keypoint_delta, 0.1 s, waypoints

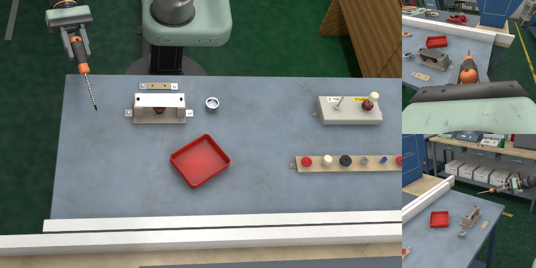R -224 919 791, 35 36 -87, -90 -12 -41, 33. Base. Camera 1067, 9 85 52, 99 -10 0

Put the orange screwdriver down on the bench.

R528593522425441454481454491 B501500500
